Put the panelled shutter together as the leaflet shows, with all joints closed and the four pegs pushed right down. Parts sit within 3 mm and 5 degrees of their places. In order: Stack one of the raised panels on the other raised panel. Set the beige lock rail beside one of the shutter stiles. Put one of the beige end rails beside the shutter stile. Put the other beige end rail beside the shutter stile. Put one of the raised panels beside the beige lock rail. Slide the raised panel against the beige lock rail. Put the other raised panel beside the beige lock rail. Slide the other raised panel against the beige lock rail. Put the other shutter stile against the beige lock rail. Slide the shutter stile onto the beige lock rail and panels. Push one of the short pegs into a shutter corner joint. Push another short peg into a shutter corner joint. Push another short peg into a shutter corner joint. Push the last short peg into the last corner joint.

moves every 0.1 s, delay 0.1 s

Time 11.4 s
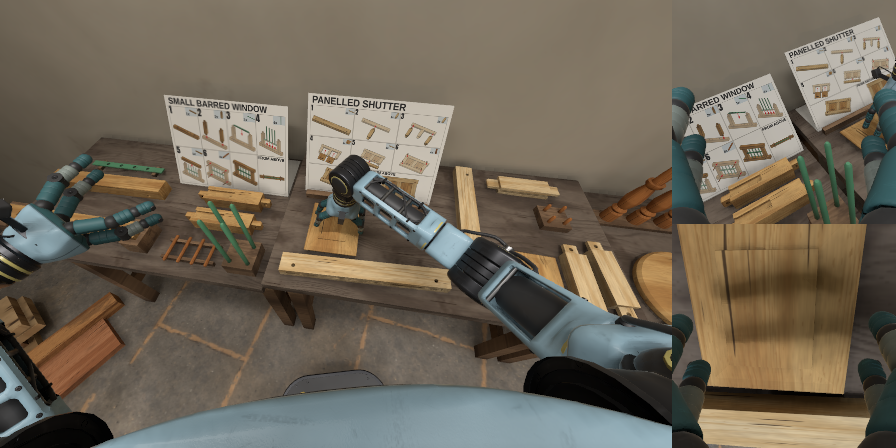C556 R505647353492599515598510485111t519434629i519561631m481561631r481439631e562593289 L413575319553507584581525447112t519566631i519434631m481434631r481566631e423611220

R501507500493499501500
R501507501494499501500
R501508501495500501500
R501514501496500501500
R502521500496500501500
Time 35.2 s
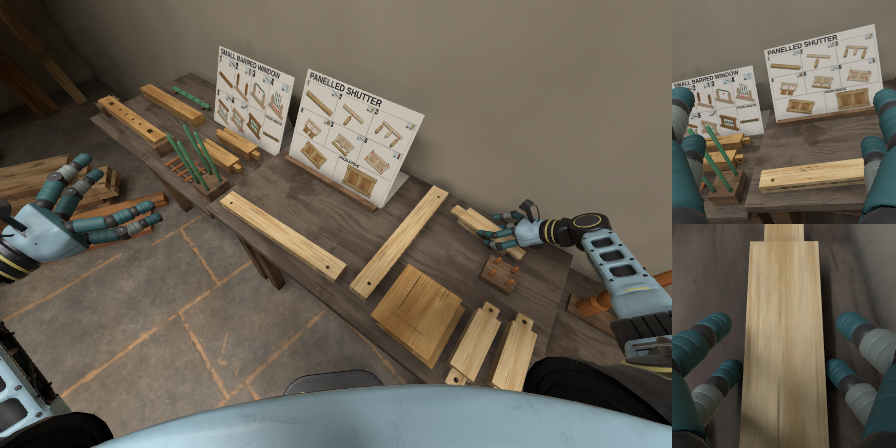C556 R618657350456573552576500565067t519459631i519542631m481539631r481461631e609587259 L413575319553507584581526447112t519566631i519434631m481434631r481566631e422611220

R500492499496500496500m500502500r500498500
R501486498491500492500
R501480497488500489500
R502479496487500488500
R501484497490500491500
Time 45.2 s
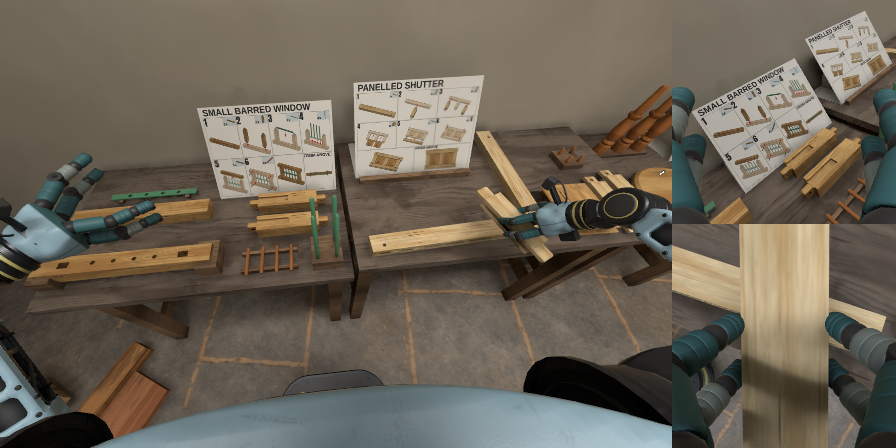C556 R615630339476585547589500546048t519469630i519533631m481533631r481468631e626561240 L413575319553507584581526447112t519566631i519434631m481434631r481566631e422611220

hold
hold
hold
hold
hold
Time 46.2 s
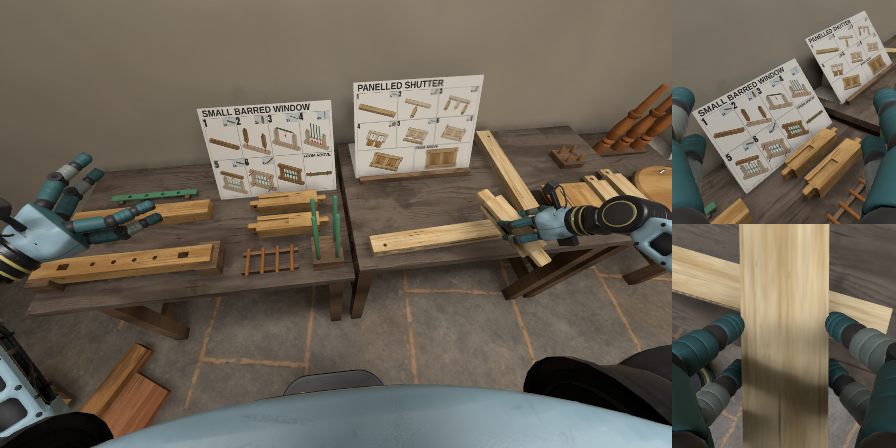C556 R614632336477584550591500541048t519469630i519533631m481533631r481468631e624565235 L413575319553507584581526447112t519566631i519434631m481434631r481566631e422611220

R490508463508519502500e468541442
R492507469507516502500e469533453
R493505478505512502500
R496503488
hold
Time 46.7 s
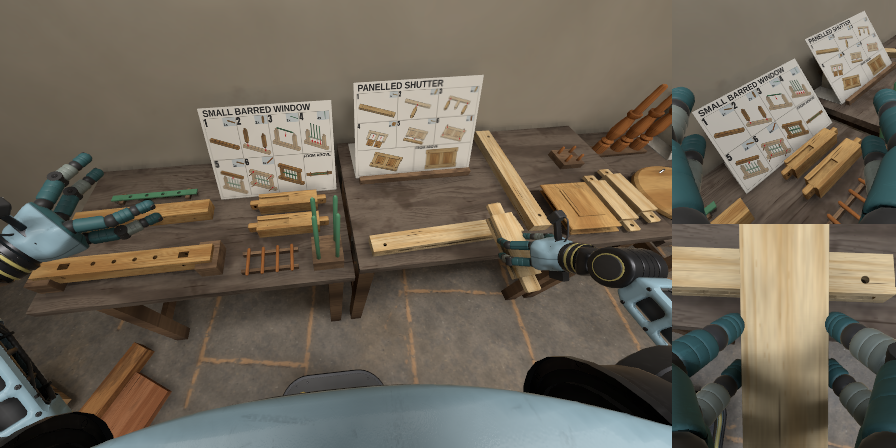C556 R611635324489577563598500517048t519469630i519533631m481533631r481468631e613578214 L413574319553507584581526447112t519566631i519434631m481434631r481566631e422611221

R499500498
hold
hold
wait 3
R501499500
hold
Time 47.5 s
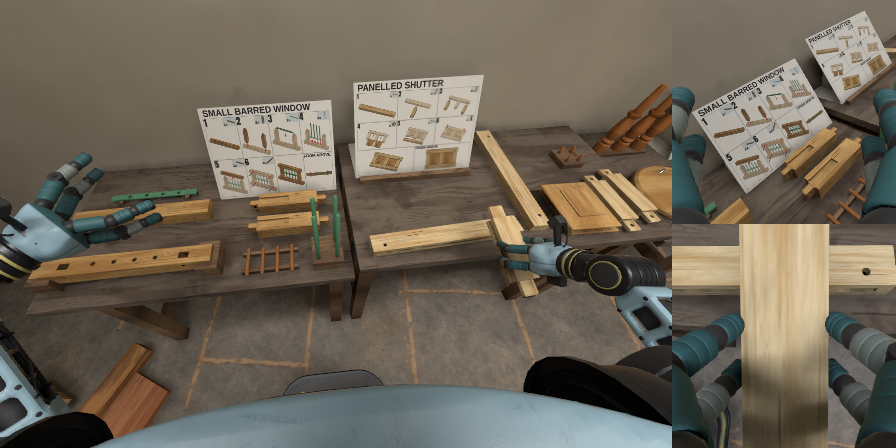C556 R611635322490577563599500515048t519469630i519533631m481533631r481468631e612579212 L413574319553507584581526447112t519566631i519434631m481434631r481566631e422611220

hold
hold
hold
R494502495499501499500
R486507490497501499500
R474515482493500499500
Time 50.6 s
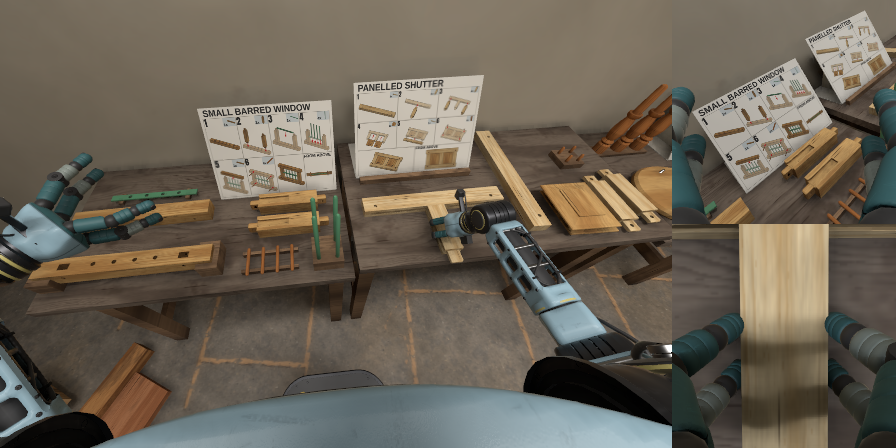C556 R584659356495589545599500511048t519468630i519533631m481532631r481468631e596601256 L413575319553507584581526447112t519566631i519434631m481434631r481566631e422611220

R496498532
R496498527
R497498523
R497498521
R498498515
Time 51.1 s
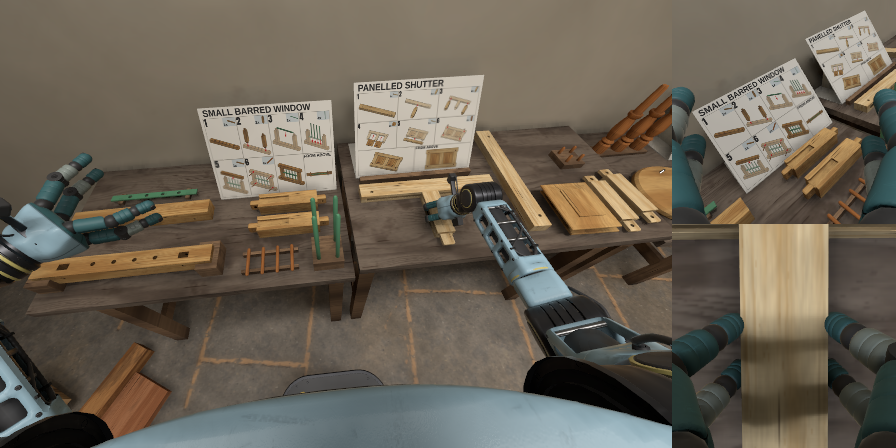C556 R582659369496589545600500510048t519468631i519533631m481532631r481468631e589600268 L413575319553507584581526447112t519566631i519434631m481434631r481566631e422611220

hold
hold
hold
hold
R500499500
R499499502
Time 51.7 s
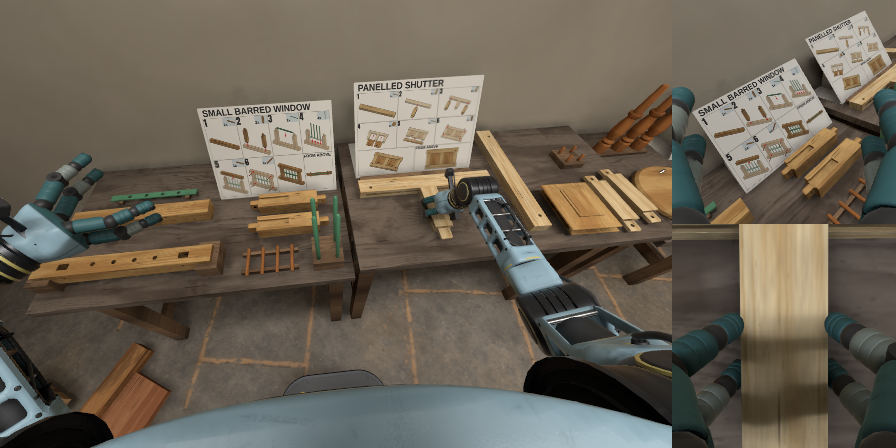C556 R582659373496589545600500510048t519468631i519533631m481532631r481468631e587599272 L413575319553507584581526447112t519566631i519434631m481434631r481566631e422611220

R499499504
R499499506
R499499506
R499498506
R499498507
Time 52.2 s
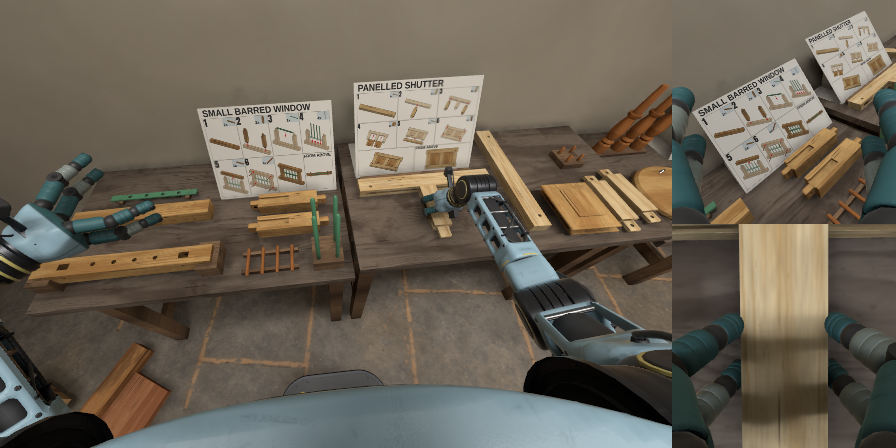C556 R581659375496589545600500510048t519468631i519533631m481533631r481468631e586598274 L413575319553507584581526447112t519566631i519434631m481434631r481566631e422611220

R499498509
R500499500500500500500
Rt500525492i500461485r500537486
hold
hold
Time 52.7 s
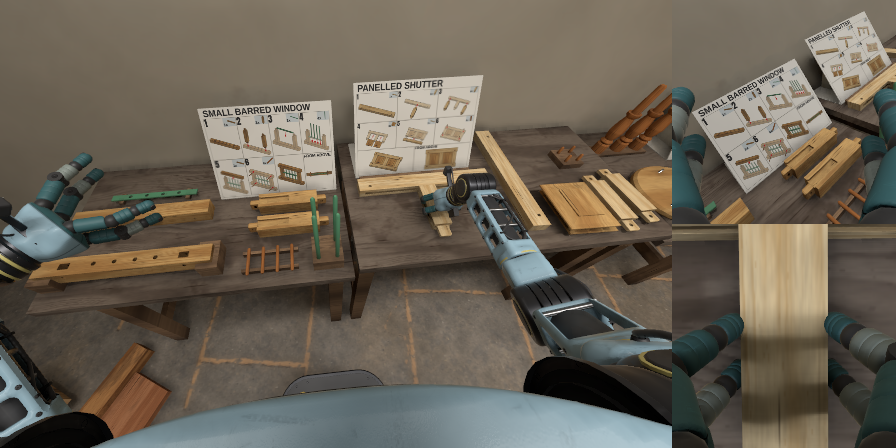C556 R581659375495589545599500510048t518468630i519532631m481533631r481468631e586598276 L413574319553507584581526447112t519566631i519434631m481434631r481566631e422611221

R499499500
hold
R499499500501500500500t500518496i500471492m500472492r500527492
Rt500505499i500491499m500492499r500508499
R499499499t500499500i500501500m500501500r500499500
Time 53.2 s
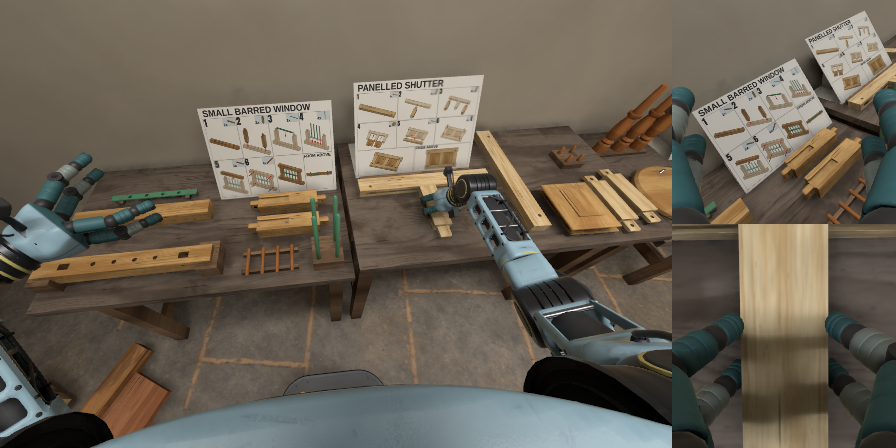C556 R581659375496589545600500510049t518468630i519533631m481533631r481468631e586598275 L413575319553507584581526447112t519566631i519434631m481434631r481566631e422611220

Rt500496500i500503500m500503500r500496500
R500497499t500495500i500504500m500504500r500494500
R500492498t500491500i500507500m500508500r500491500
R501484498t500494501i500507500r500493500
R501470498i500504500m500504500r500496500
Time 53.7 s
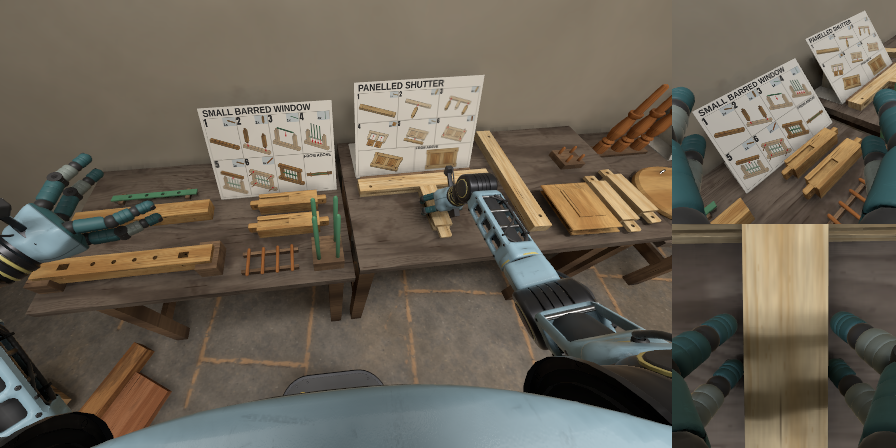C556 R581658375496589545600500510063t518460630i519539631m481540631r481461631e586598274 L413575319553507584581526447112t519566631i519434631m481434631r481566631e422611220

R502458496499500500500t500501500i500499500m500499500r500501500
R507451490496501500500i500498500r500501500
R514452483493501499500
R522460474489501499500
R526470470487501499500
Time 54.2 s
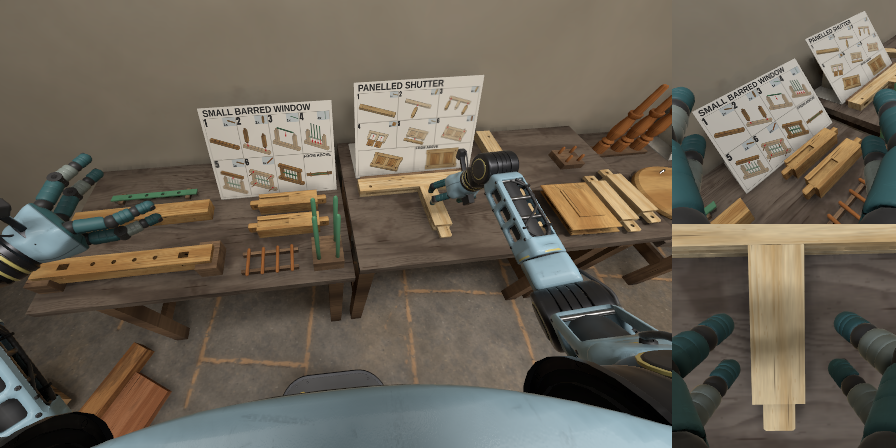C556 R584640371497591542600500509064t518460631i519540631m481541631r481459631e591596272 L413575319553507584581526447112t519566631i519434631m481434631r481566631e422611220

R524480473488501499500
R518487480490501499500
R510493488
R504496494
hold
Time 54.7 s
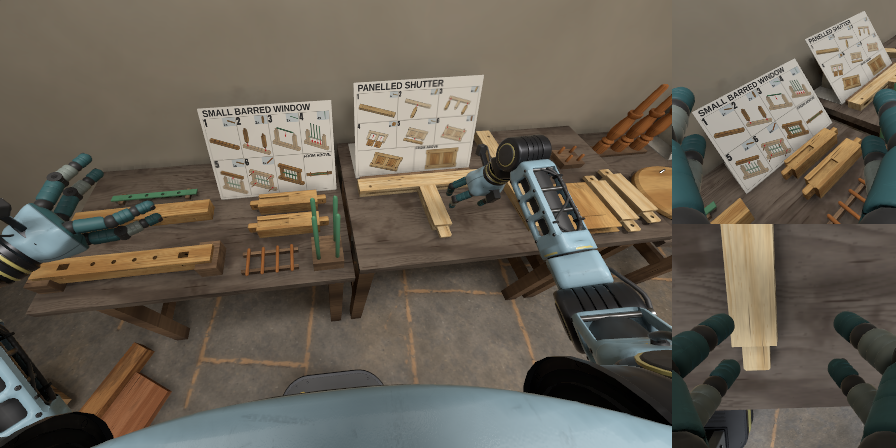C556 R592633362498596529600500508064t518460631i519540631m481540631r481459631e597593271 L413575319553507584581526447112t519566631i519434631m481434631r481566631e422611220

hold
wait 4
R500500498
hold
hold
hold
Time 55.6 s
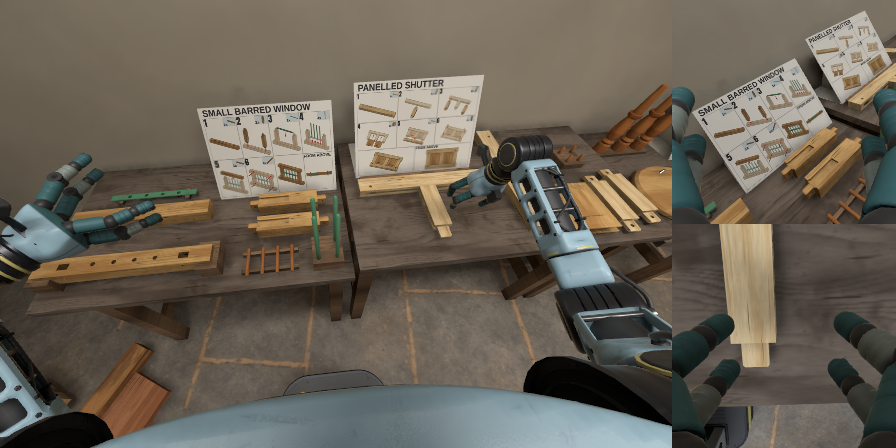C556 R592633362498596528600500508064t518460631i519540631m481540631r481459631e598593271 L413575319553507584581526447112t519566631i519434631m481434631r481566631e422611220

hold
B500498500
B501492500
B503485500
B504477500
B505470500
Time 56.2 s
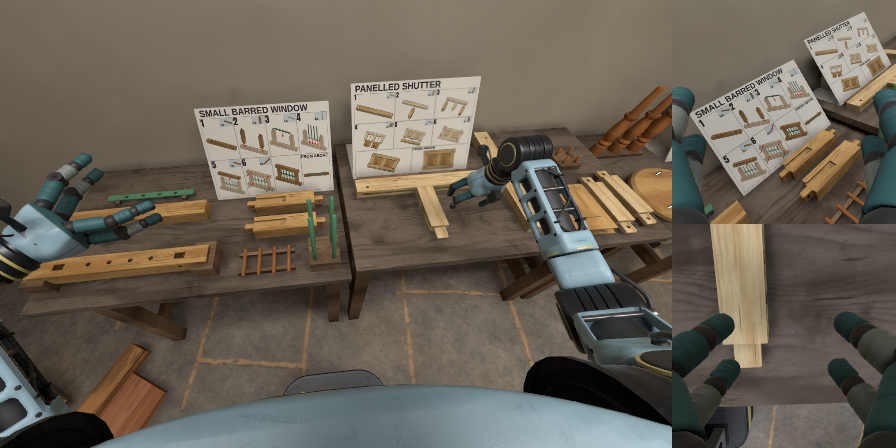C556 R593633362499596528600499508064t518460631i519540631m481540631r481459631e598593271 L413575319553507584581525447112t519566631i519434631m481434631r481566631e422611220

B507463501
R502500499 B508457501
B508452501
B509447501
B510442501
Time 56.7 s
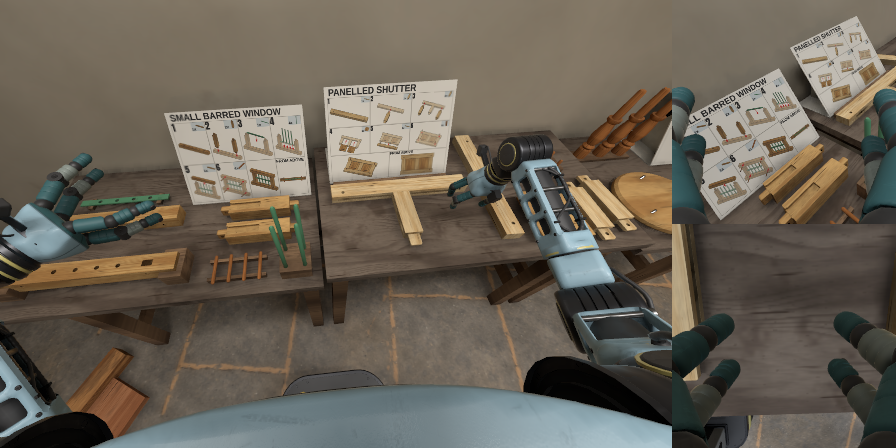C556 R592633362498596528600499508064t518460631i519540631m481540631r481459631e595593270 L413575319553507584581525447112t519566631i519434631m481434631r481566631e420611219

B511439501
B511437501
B511435501
B511434501
B511434501
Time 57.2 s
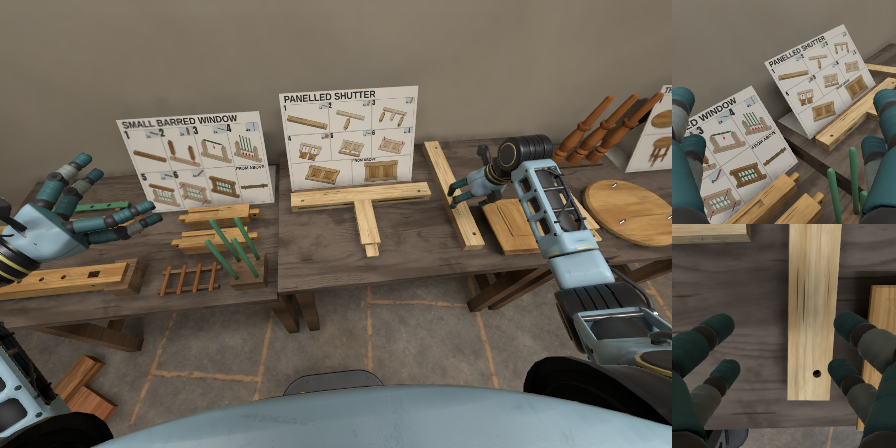C556 R592633362498596528600500508064t518460631i519540631m481540631r481459631e594593269 L413575319553507584581526447112t519566631i519434631m481434631r481566631e418611219

B511435501
B511437501
B511440501
B510444500
B509448500
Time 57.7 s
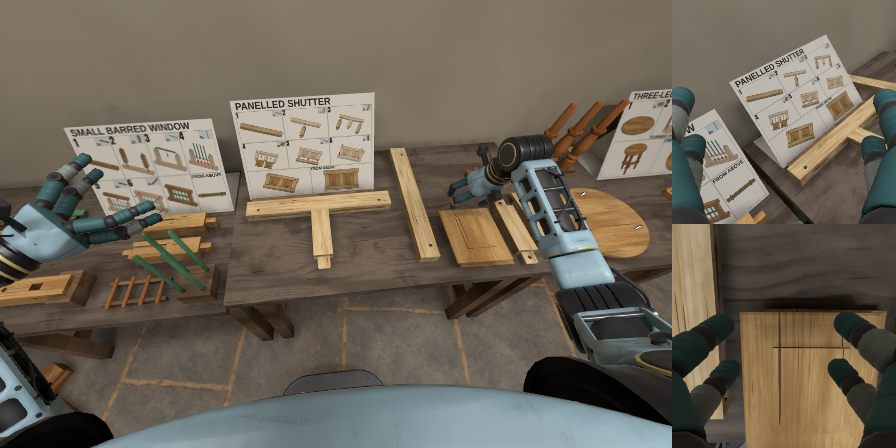C556 R592633362498596528600500508064t518460631i519540631m481540631r481459631e597593270 L413574319553507584581526447112t519566631i519434631m481434631r481566631e421611220

B508453501
B507459501
B506466501
B505473500
B504479500
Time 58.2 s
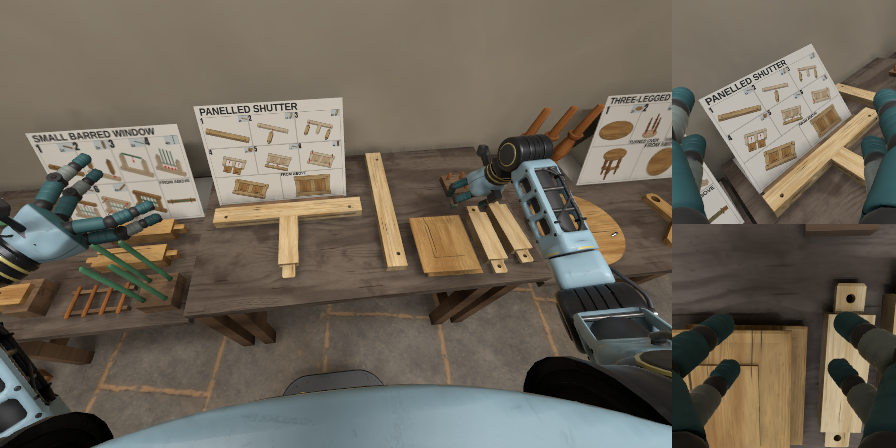C556 R592634362498596528600500508064t518460631i519540631m481540631r481459631e595593270 L413574319553507584581526447112t519566631i519434631m481434631r481566631e420611219

B503487500
B501494500
hold
hold
hold
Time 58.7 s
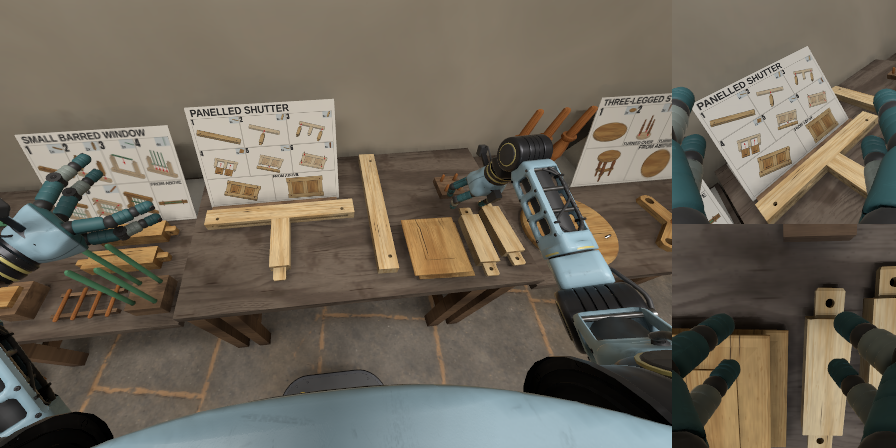C556 R592633362498596528600500508064t518460631i519540631m481540631r481459631e598593270 L413575319553507584581526447112t519566631i519434631m481434631r481566631e422611220

hold
hold
R504502495498500500500
R509505489495500500500
R518510479491501499500
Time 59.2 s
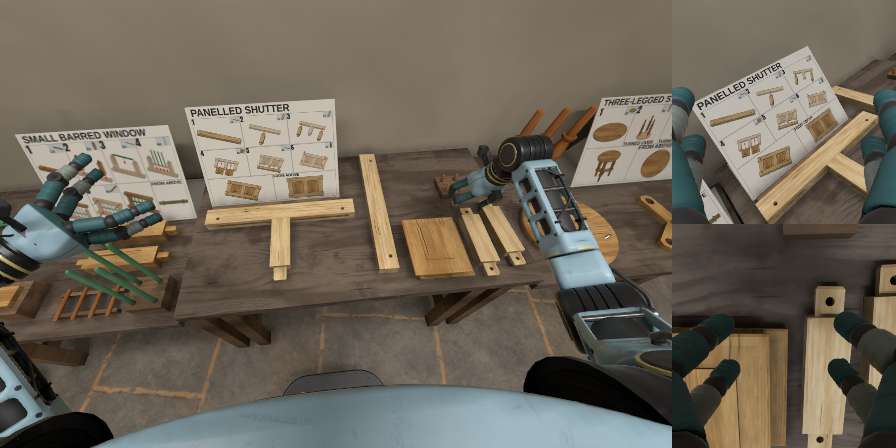C556 R593634361498596527600500508064t518460631i519540631m481540631r481459631e598593270 L413575319553507584581526447112t519566631i519434631m481434631r481566631e422611220

R526514470486501499500
R531517465484502499500
R532518464483502499500
R526515470486501499500
R519511478489501499500
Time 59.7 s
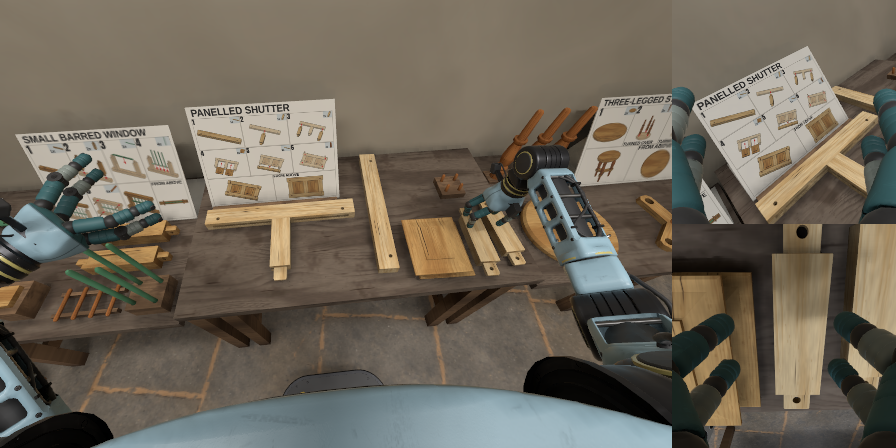C556 R604640348499600508600500506064t518460631i519540631m481540631r481459631e601591268 L413575319553507584581526447112t519566631i519434631m481434631r481566631e422611220

R511506487
hold
hold
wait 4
R499499499
hold
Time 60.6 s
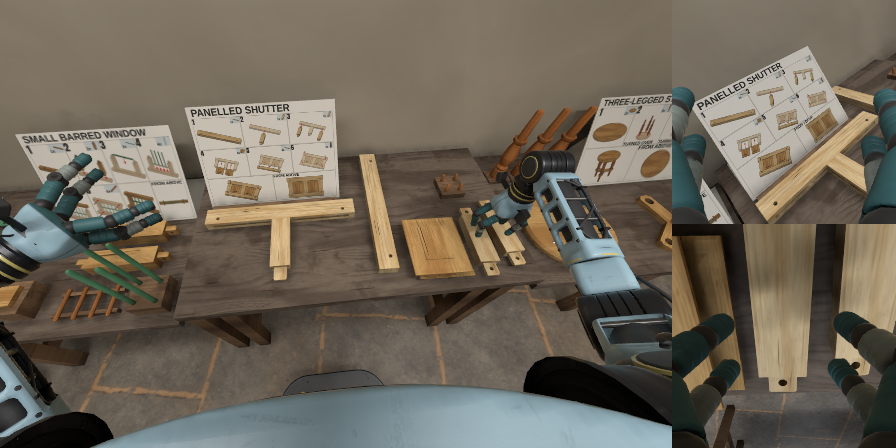C556 R608643344500600500600500505064t518460631i519540631m481540631r481459631e602590267 L413575319553507584581526447112t519566631i519434631m481434631r481566631e422611220

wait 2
R499503500
R499508501
R498517502
R498523503500499500500
R498527502
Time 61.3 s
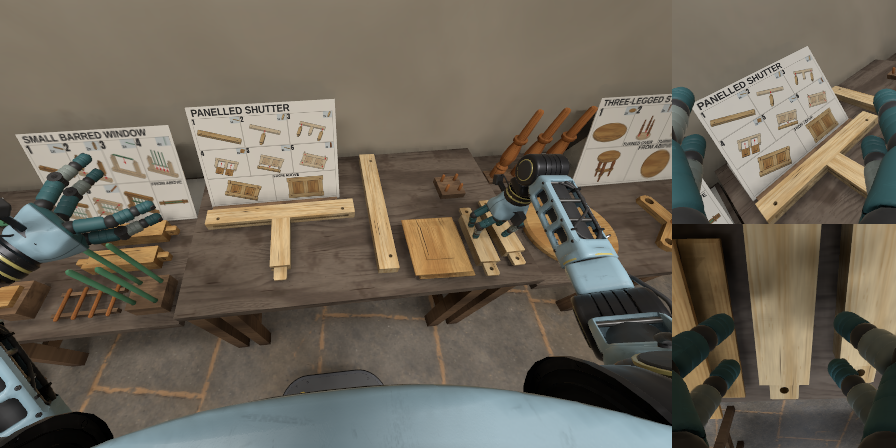C556 R607647344500600500600500505064t518460631i519540631m481540631r481459631e602591268 L413575319553507584581526447112t519566631i519434631m481434631r481566631e422611220

R499526501
R499523499500500500500
R500518499
R500511498
hold
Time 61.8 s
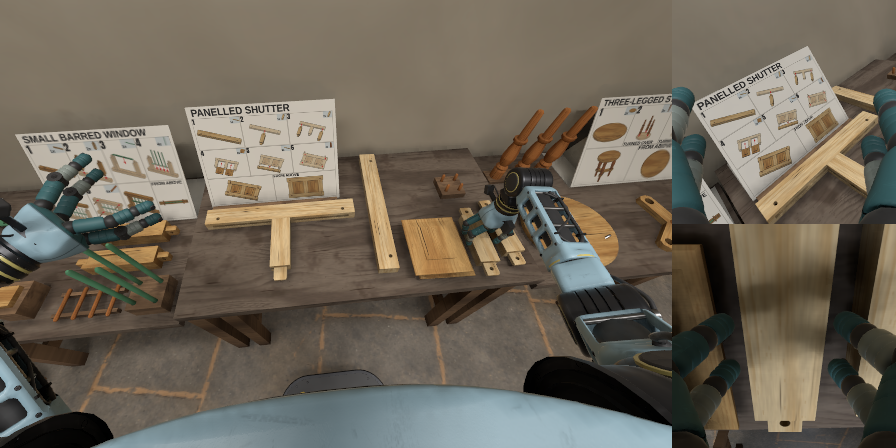C556 R607657345500600499600501506064t518460631i519540631m481540631r481459631e598593270 L413575319553507584581526447112t519566631i519434631m481434631r481566631e422611220

R500501499
Rt500506500i500494500m500494500r500506500
Rt500512500i500488500m500488500r500512500
Rt500503500i500496500m500496500r500504500
Rt500511498i500483497m500483497r500517497
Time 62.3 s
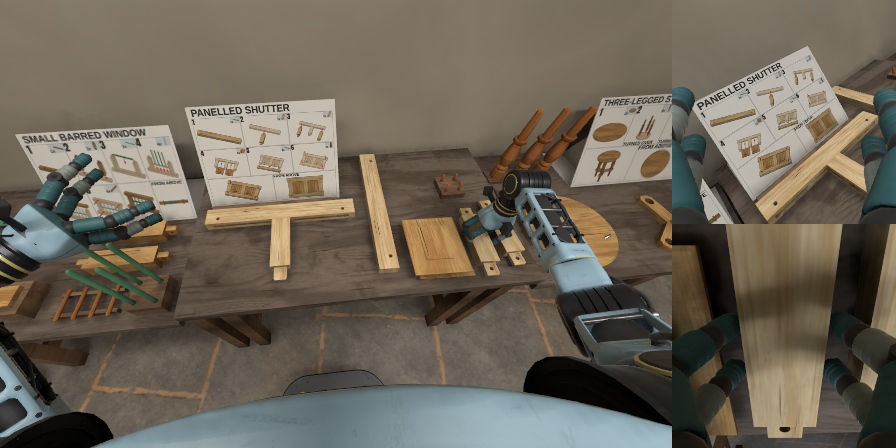C556 R607657345500600500600500506052t518467631i519535631m481535631r481466631e598593270 L413575319553507584581526447112t519566631i519434631m481434631r481566631e422611220

Rt500520495i500469491m500469491r500530492
Rt500528492i500459484m500459485r500540485
Rm500461485
hold
Rt501526492
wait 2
R499491499
R499481499
R499464499500499500500
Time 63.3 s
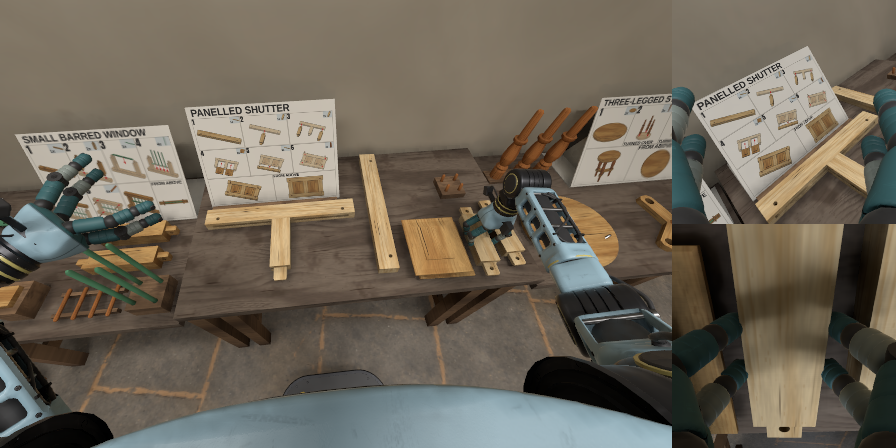C556 R607656345500600500600500506048t519468630i519533631m481533631r481468631e598593270 L413575319553507584581526447112t519566631i519434631m481434631r481566631e422611220

R497452500500497500500
R493452501500490500500
R488461502500483500500
R484474503500479500500
R482483504500477500500
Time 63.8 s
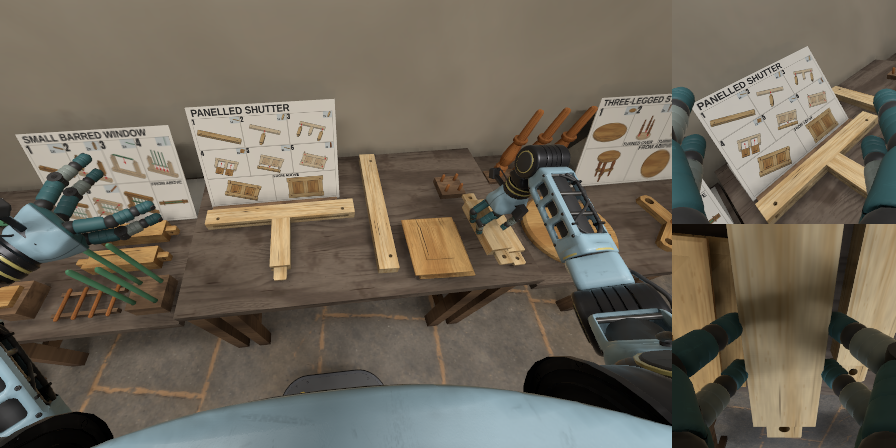C556 R604640346500600500598500518048t519468630i519533631m481533631r481468631e601590269 L413575319553507584581526447112t519566631i519434631m481434631r481566631e422611220

R481491504500476500500
R481495504500476500500
R482497504500476501500
R482498503500476501500
R482500503500476501500
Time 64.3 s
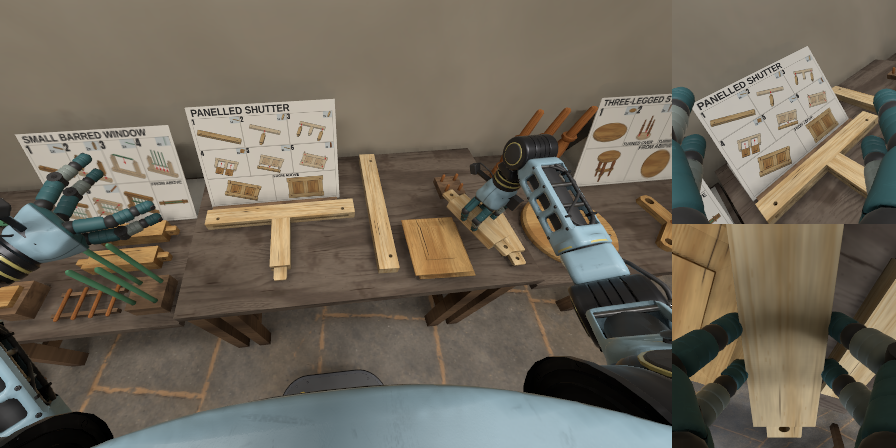C556 R597637348500600500588500548048t519468630i519533631m481533631r481468631e601589271 L413575319553507584581526447112t519566631i519434631m481434631r481566631e422611220

R482500503500476500500
R482500504500476500500
R482500504500477500500
R482499504500477501500
R482499503500476501500
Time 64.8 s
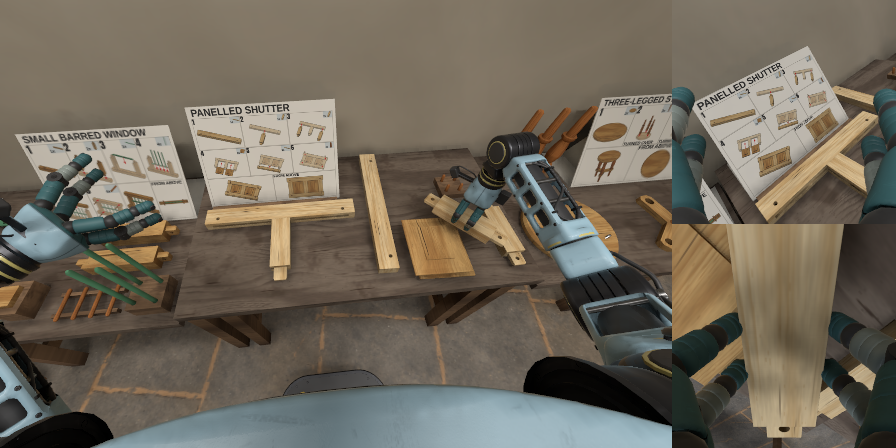C556 R589637350500600500563500578048t519468630i519533631m481533631r481468631e599588274 L413575319553507584581526447112t519566631i519434631m481434631r481566631e422611220

R482499503500476500500
R481500503501476500500
R482500504501477500500
R482500504500476500500
R482499504500476500500
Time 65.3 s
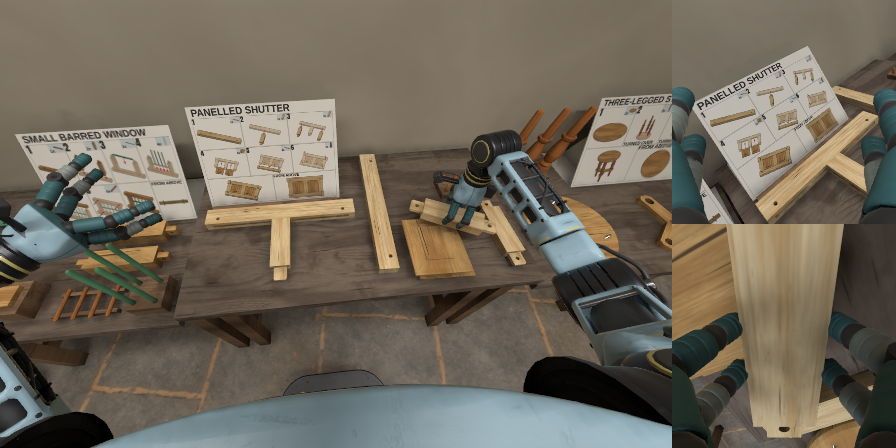C556 R582638352500600500532500595048t519468630i519533631m481533631r481468631e597588277 L413575319553507584581526447112t519566631i519434631m481434631r481566631e422611220

R482500503500476501500
R482500503500477501500
R482500503500477501500
R482500504500476500500
R482499504501476500500
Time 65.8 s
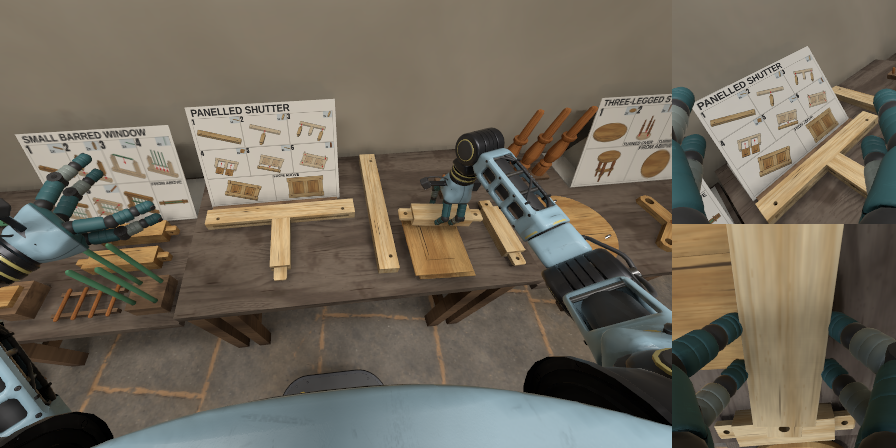C556 R574638354500600499498501600048t519468630i519533631m481533631r481468631e595587280 L413575319553507584581526447112t519566631i519434631m481434631r481566631e422611220

R482499504501476500500
R482499503500476500500
R482500503500476500500
R482500503500476500500
R482500503500477500500t499525492i501460484m501461484r501538485
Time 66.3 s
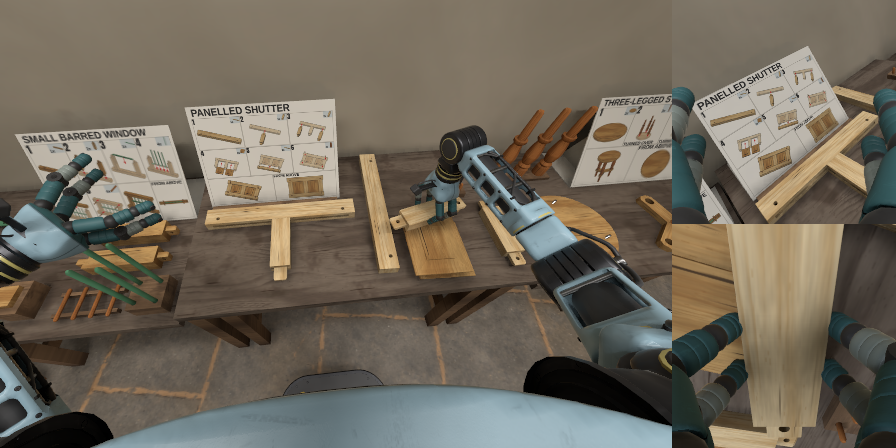C556 R567639356500600500463500593048t519468630i519533631m481533631r481468631e592587283 L413575319553507584581526447112t519566631i519434631m481434631r481566631e422611220

R482499503500477500500
R482499502500476500500
R482499501501476501500
R481500500501476501500
R481500498500476500500
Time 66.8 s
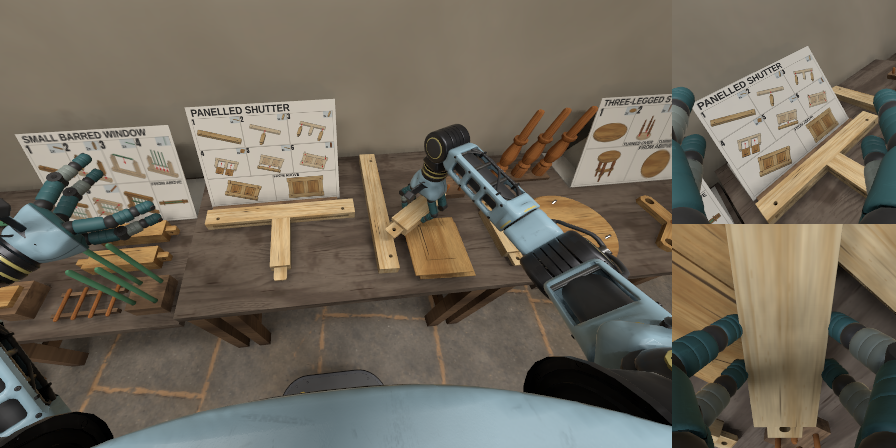C556 R559639357500600500433500574048t518468630i519533631m481533631r481468631e588586286 L413575319553507584581526447112t519566631i519434631m481434631r481566631e422611220

R481500496500476500500
R480500494500476500500
R480500491500476500500e498498503
R480500488500477500500
R479500484500477500500
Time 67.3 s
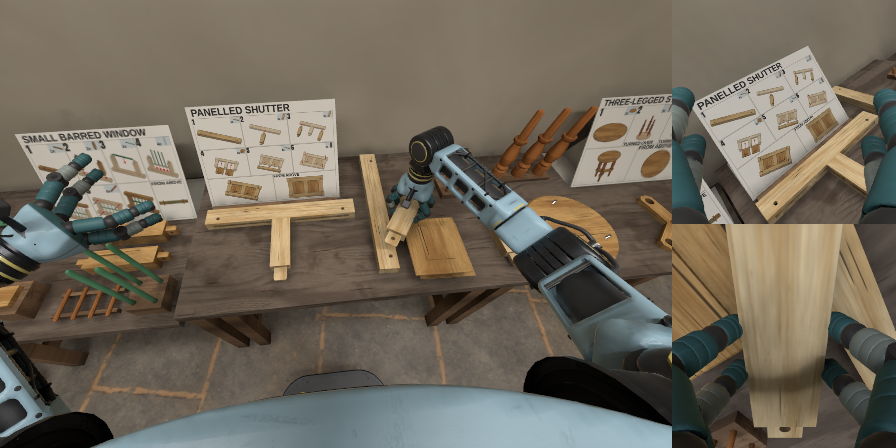C556 R550639356500600500411500546048t518468630i519533631m481533631r481468631e586585288 L413575319553507584581525447112t519566631i519434631m481434631r481566631e422611220

R478500479500476501500
R476500470500476501500
R475500463500476501500
R475501457499477500500
R476501456499478500500
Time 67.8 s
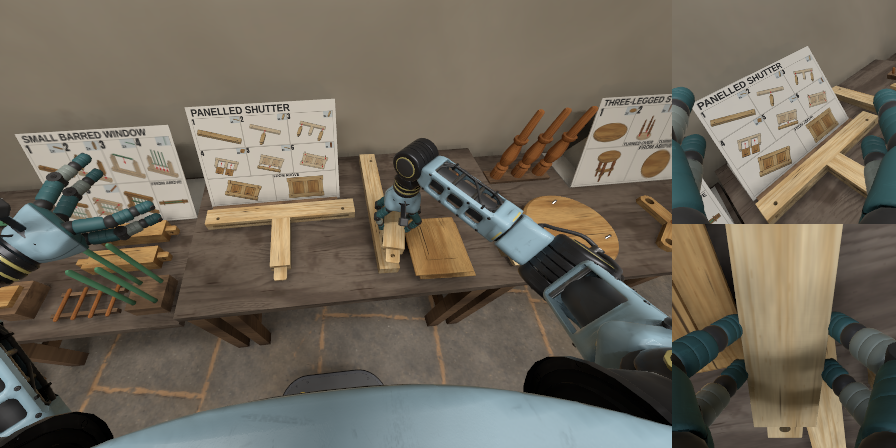C556 R540640345500600500401500513048t518468630i519533631m481533631r481468631e588587286 L413574319553507584581526447112t519566631i519434631m481434631r481566631e422611220

R480501463499483500500
R485500473500488500500
R492500485500493500500
hold
hold
